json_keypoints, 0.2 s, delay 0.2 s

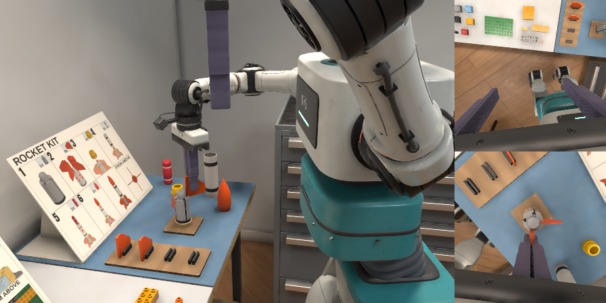R 395 -261 116, 0 0 -100, 52 -86 0, 2. L 301 168 472, 0 0 -100, 0 -100 0, 128. Base. Camera 292 736 590, 0 -93 -35, -100 1 -3
{"right": {"points": [394.5, -261.6, 235.9, 389.1, -251.9, 115.9, 400.5, -270.8, 115.9]}, "left": {"points": [301.3, 168.6, 591.7, 301.5, 94.4, 471.8, 301.3, 242.4, 471.6]}, "base": [0.0, 0.0, 0.000]}

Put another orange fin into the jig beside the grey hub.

{"right": {"points": [394.5, -261.7, 203.7, 389.7, -252.8, 83.7, 400.0, -270.0, 83.7]}, "left": {"points": [301.2, 168.4, 591.8, 301.4, 94.2, 471.9, 301.1, 242.2, 471.7]}, "base": [-0.2, 0.0, 0.000]}
